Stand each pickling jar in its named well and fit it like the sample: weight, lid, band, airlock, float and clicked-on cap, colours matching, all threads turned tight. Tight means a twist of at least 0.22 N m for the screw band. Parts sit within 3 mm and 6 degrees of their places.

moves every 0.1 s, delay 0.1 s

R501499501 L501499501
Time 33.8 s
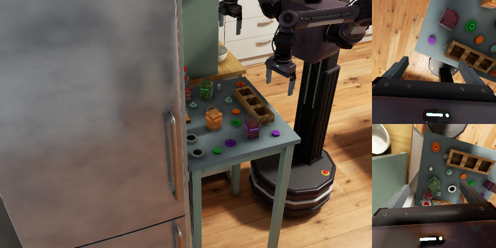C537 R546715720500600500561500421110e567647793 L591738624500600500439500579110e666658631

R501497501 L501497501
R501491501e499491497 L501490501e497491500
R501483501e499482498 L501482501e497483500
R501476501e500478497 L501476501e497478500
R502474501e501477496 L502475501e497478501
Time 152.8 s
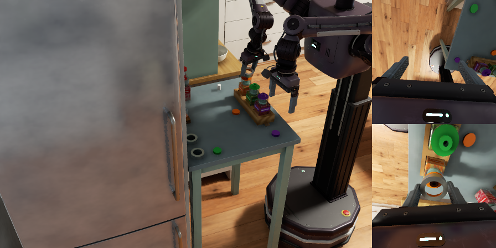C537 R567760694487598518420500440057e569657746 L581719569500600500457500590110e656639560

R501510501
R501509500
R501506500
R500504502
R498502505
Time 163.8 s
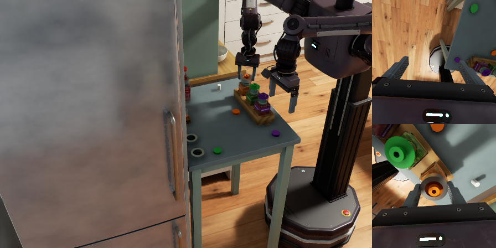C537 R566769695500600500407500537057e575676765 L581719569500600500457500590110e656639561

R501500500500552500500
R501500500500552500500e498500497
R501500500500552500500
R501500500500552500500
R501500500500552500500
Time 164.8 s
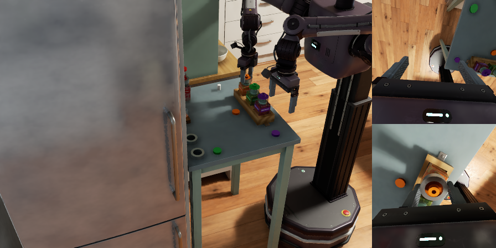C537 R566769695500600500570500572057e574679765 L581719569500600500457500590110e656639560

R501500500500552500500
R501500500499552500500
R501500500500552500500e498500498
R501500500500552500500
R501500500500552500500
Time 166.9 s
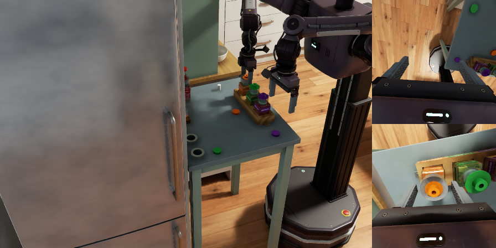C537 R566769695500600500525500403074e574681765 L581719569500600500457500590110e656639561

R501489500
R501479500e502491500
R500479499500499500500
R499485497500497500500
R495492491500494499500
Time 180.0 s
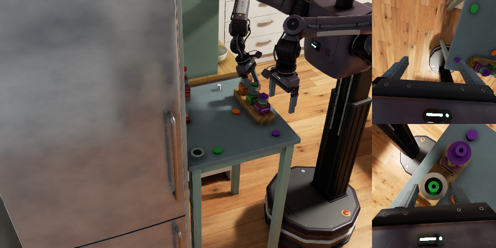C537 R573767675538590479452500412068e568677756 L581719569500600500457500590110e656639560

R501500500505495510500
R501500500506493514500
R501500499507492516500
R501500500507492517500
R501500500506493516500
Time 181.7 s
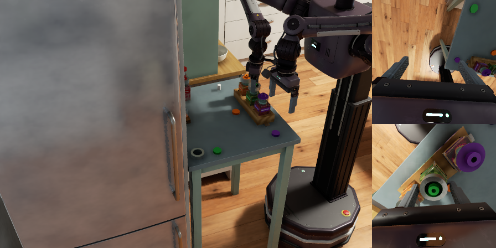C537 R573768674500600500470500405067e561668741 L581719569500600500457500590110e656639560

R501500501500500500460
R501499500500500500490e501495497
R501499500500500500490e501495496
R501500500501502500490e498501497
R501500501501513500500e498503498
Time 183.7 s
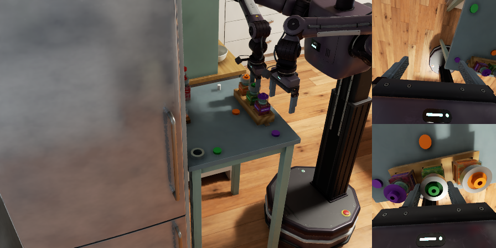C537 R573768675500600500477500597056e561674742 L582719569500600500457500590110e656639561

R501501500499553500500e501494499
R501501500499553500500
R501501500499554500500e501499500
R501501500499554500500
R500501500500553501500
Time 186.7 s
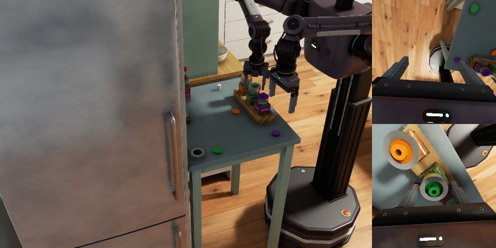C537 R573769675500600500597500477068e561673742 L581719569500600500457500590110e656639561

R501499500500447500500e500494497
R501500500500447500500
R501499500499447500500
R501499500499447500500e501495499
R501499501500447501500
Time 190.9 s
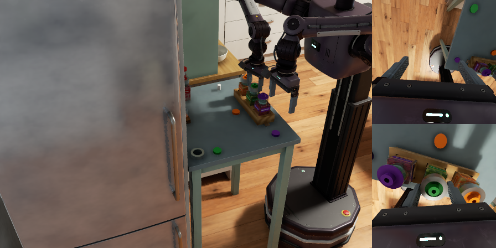C537 R573769675500600500444500583057e561673742 L581719569500600500457500590110e656639561

R502501500500553500500
R501501500500553500500
R501501500500553500500e499502499
R502501500500554500500
R501501500500553500500
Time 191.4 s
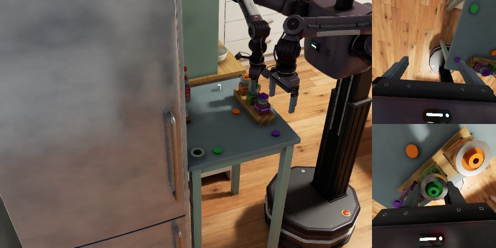C537 R573769675500600500539500592057e561675743 L581719569500600500457500590110e656639561

R501501500500553500500e499498497
R501501500500553500500e500492495
R501501500500553500500
R501501500500553500500
R501501500500553500500
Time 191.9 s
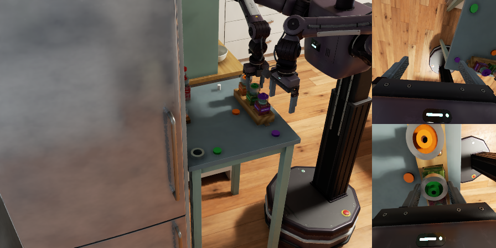C537 R573769675500600500599500517057e561674742 L582719569500600500457500590110e656639561

R501501500500553500500e498504499
R501501500500552500500
R501500500500548500500
R501500501500540500500e500502499
R502500501500526500500
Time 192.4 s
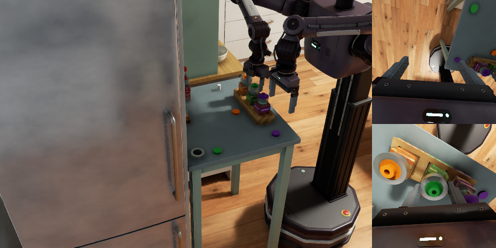C537 R573769674500600500573500431058e560677742 L581719569500600500457500590110e656639560

hold
hold
hold
R501500500500502500518
hold
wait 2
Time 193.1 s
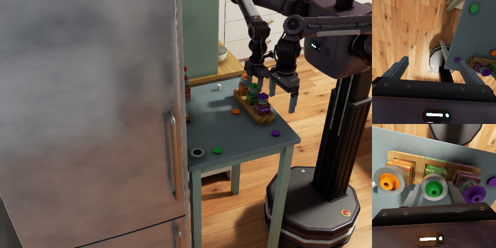C537 R573769675500600500557500418056e560677742 L581719569500600500457500590110e656639561

hold
hold
hold
R502499501
hold
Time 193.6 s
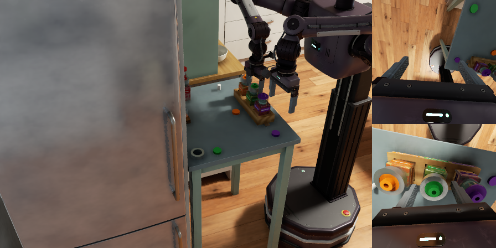C537 R573770675500600500556500417074e560677742 L581719569500600500457500590110e656639561

hold
hold
R500488500e502489499
R500478500e505480500
R500479499500499500500e505480499
R500486497500497500500e503485494
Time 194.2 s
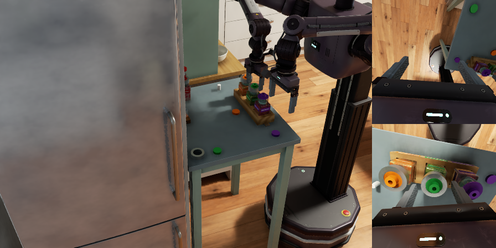C537 R573765675500600500556500417074e561673743 L581719569500600500457500590110e656639561

R495492491501494499500e499486486
R488497484501489498500e496489479
R479503474503479497500
R473508466504468497500
R472511463505462497500
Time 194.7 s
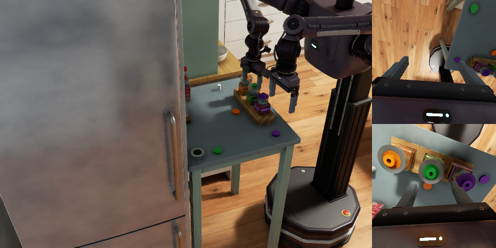C537 R569761669502600502567500426074e560666734 L582719569500600500457500590110e656639561

R473511466506459497500e496496441
R475510469506457498500e501496441
R476509471506457500500e506496443
R476510473507457501500
R475509474507456502500
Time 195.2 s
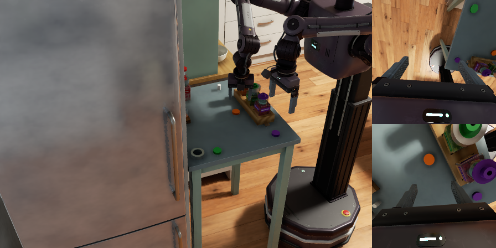C537 R552768649500599516600500499074e559664703 L581719569500600500457500590110e657639561

R475509473506456503500
R474509473506456504500
R474509472505455505500e510510471
R475508472504455506500e503516483
R475509471503456507500e499519490
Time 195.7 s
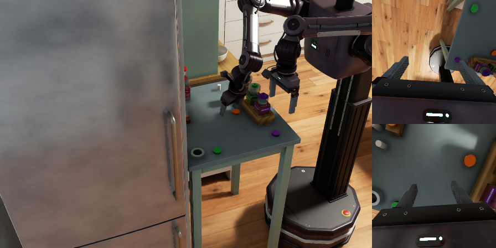C537 R538773633478596520568500573074e565666681 L582719569500600500457500590110e657639561

R474509470502456508500e496520495
R473509468501456508500e493520502
R473509466500457508500e490523508
R473510464498458507500e488527512
R472511461497459507500e488534514
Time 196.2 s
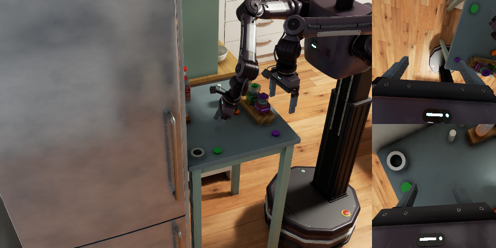C537 R524779615458591497491499600074e563676679 L582719569500600500457500590110e657639561

R469512459496462506500e493536506
R469513459496467505500e501535494 Le496499501
R474512465496477504500
R481512474497489502500
R490507486498496501500
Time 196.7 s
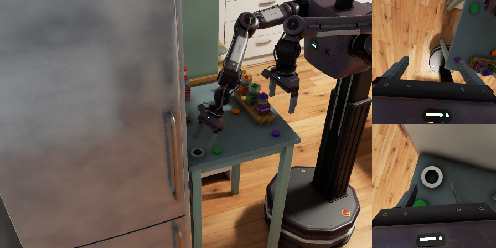C537 R508786593461586466434500575074e562692679 L581719569500600500457500590110e657638560

R497504496
hold
R500501503
hold
hold
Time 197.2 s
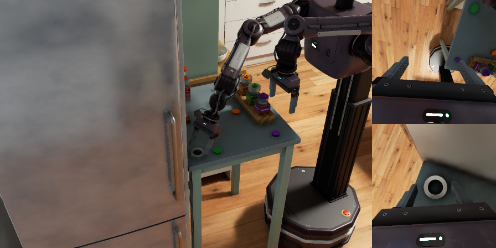C537 R505788589462585463431500573074e565697674 L582719569500600500457500590110e657638560

hold
hold
hold
hold
R501498504
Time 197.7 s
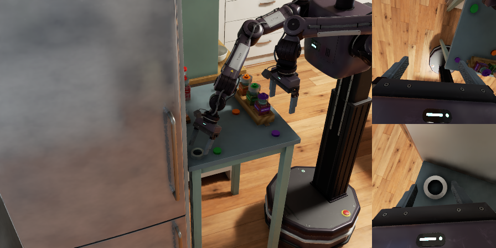C537 R505789588462585463431500573074e565697674 L582719569500600500457500590110e657638560

R501498504
R500498504
hold
hold
hold
R502504501
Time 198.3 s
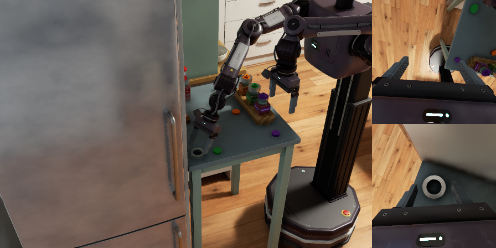C537 R504788589462585463431500573074e564696675 L582719569500600500457500590110e657638560

R502510501
R502513502
R501511502
R501509502
R501505502
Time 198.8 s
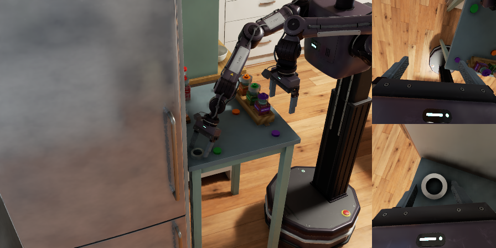C537 R505794589462585464431500573074e566700673 L582719569500600500457500590110e657638560

hold
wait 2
R501498503500500500460
R501499502500500500460
R501499502500500500460
hold
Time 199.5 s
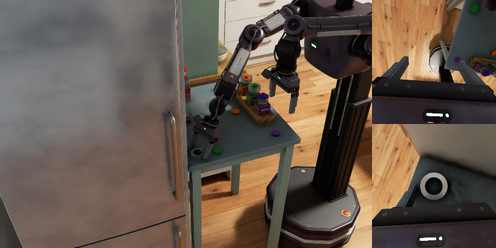C537 R504795589462585463431500573074e567702673 L582719569500600500457500590110e657638560

hold
R501498502500500500460
R501498502500500500490
R502499502500500500490
R502496503500500500490
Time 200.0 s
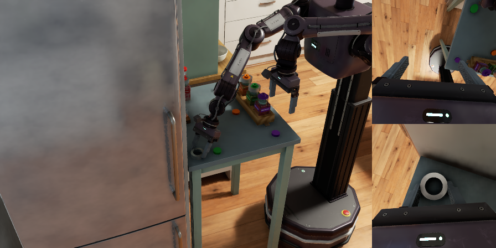C537 R504795589462585464431500573056e567702672 L582719569500600500457500590110e657638560

R503492503
R505487506499497501500
R511483512499493501500
R520479519499487500500e479478537
R530477526498479500500e478477549 Le495502502
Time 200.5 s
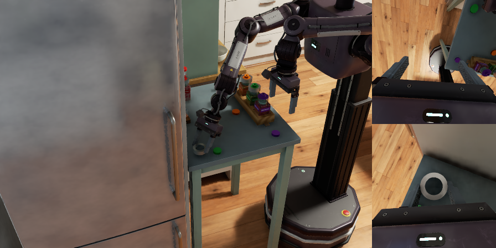C537 R507790591463584461428500569056e562696679 L582719569500600500457500590110e657638560

R536476530498473501500e482476554
R540476532497468501500e489474552
R542478533497464501500e494480551
R542479533496462500500e497490549
R541480533496460499500e500494542
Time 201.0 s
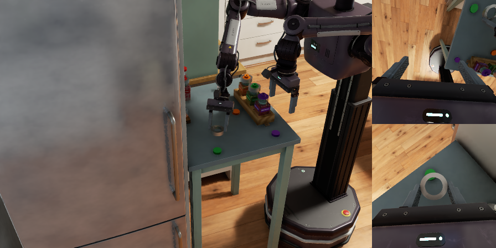C537 R528777608490581443402500517056e554682708 L582719569500600500457500590110e657639561

R541480533496459499500e502496535
R541480534496459499500e504493525
R541479534496459498500e504490515
R542479536497460497500e503489508
R542478538498461497500e503486502
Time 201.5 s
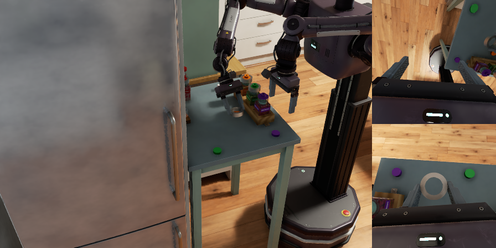C537 R550766626535577446416500445056e556677727 L581719569500600500457500590110e657639561

R542478541498462497500e504482499
R544479542499465497500
R543481542499470497500
R538489538500479497500
R530496531500487498500
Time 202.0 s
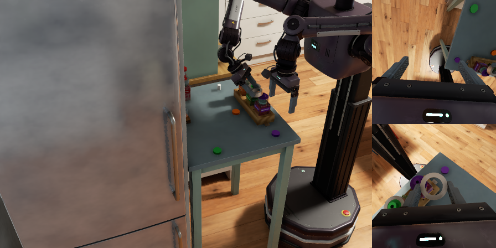C537 R573755648564573475464499407056e559666730 L581719569500600500457500590110e657639561

R518502519
R508505509
R503505503
R501504501
hold
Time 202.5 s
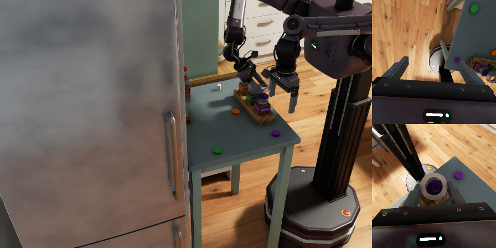C537 R580757655566572480471500404056e560665733 L581719569500600500457500590110e657639561

R501501500
R501500500500499500500
hold
hold
hold
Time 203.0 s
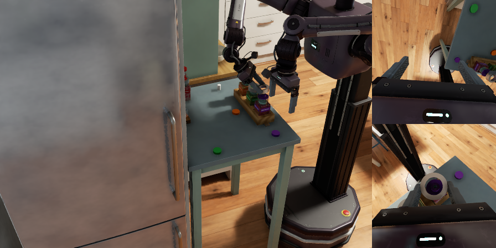C537 R579757654567572480472500404056e560665733 L581719569500600500457500590110e657639561

hold
R502500500
R502500499
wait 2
R500504500
R500508501
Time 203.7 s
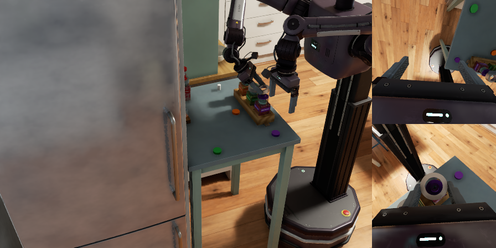C537 R580758654567572480472500404056e560665732 L581719569500600500457500590110e657639561

R501510501
R501511500
R501509500
R501506500
R504504500
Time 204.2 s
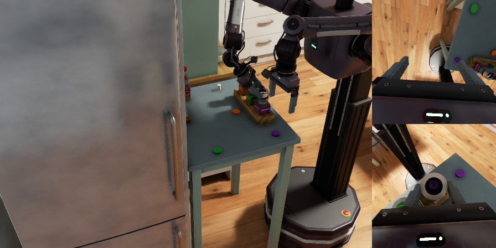C537 R579763654567572480472500404056e559667730 L581719569500600500457500590110e657639561

R506502499500500501500
R506501499501500504500
R504501500502501507500e500500500
R503501500503500509500e499501500
R502502500503500509500
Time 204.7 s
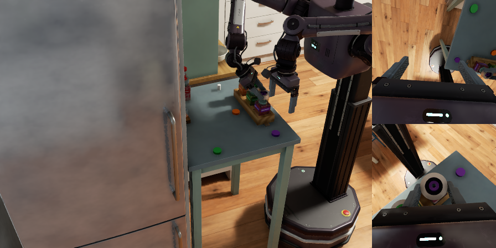C537 R581765653562576481471500404056e559668730 L581719569500600500457500590110e657639561

R502502500502500509500
R501501500502500508500
R500501501
hold
R500500501500500501500
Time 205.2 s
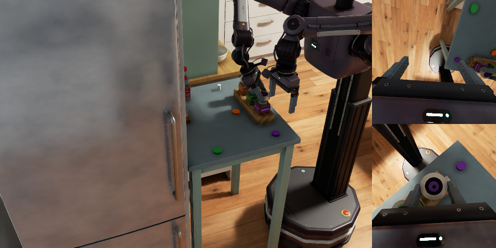C537 R581766654551585485471500404056e559666730 L582719569500600500457500590110e657639561

hold
R501500501500500500500
hold
hold
R501501500
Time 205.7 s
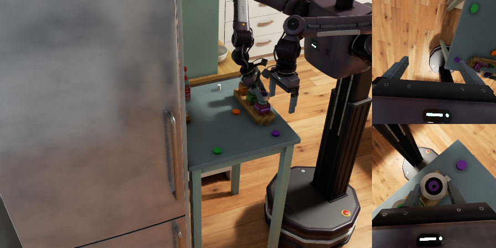C537 R581766654551585485471500404056e559666730 L581719569500600500457500590110e657639561

R501502500
R500502501
hold
hold
R501500501500500500512
hold
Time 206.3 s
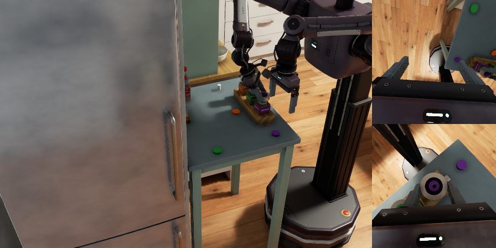C537 R581767654551585485471500404056e559666729 L582719569500600500457500590110e657639561

hold
hold
hold
hold
R501500500501499503500
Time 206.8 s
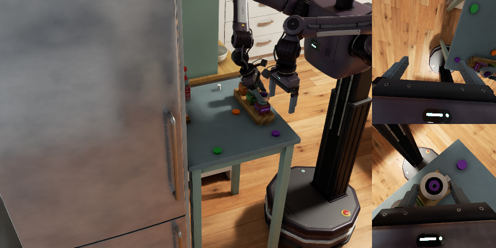C537 R581767654551585485471500404068e559666729 L581719569500600500457500590110e657639561

R501500500502498507500
R501500500502496510500
R501500500503494514500
R501500501504493516500
R501500500504493517500
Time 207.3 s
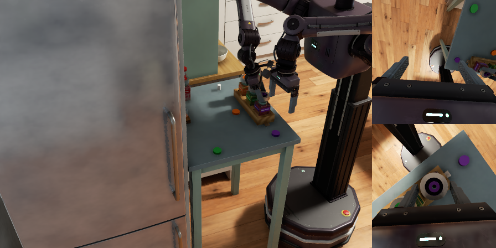C537 R581767654539592491477500403068e559662725 L581719569500600500457500590110e657639561

R501500500503494517500
R501500501502494517500
R501500502502494516500
R501500501501494514500
R501500500501496510500
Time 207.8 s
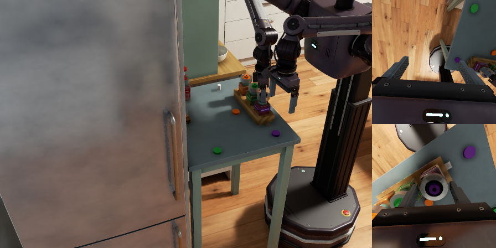C537 R581768654506600500490500400068e562654714 L582719569500600500457500590110e657639561

hold
hold
hold
hold
hold
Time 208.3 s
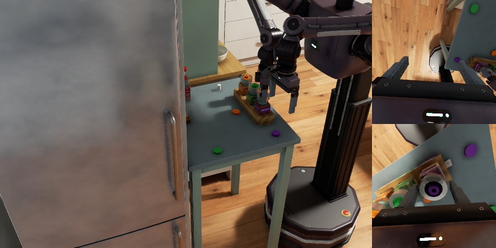C537 R581768653500600500492500400068e563653710 L581719569500600500457500590110e656639561

R501499501500500500460
R501499501500500500460
R500500501500500500460
R500500501500500500460
R500500501500500500490
R501500501500500500490
